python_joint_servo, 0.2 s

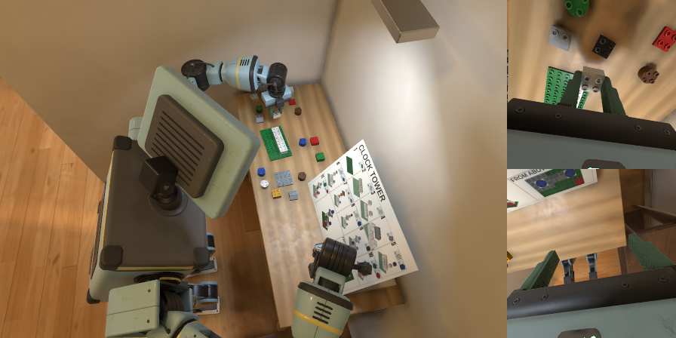R joints 135 43 -87 101 -75 101 -120, 500 -210 204, 0 0 -100, 0 -100 0, 110. L joints 108 74 -75 93 -93 94 -57, 491 496 69, 1 1 -100, 97 24 1, 30. Torso joints 378. Base. Camera 315 -363 1116, 4 49 -87, 99 -13 -3
right.servo_j([2.362, 0.742, -1.520, 1.755, -1.315, 1.765, -2.098])
right.gripper.move(0.110)
left.servo_j([1.883, 1.288, -1.301, 1.623, -1.631, 1.646, -1.001])
left.gripper.move(0.030)
torso.move(0.378)
base.move(0.000, 0.000, 0.000)

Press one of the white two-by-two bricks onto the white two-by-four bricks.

right.servo_j([2.366, 0.742, -1.518, 1.755, -1.313, 1.768, -2.097])
left.servo_j([1.944, 1.271, -1.359, 1.725, -1.597, 1.646, -0.937])
left.gripper.move(0.001)
torso.move(0.377)
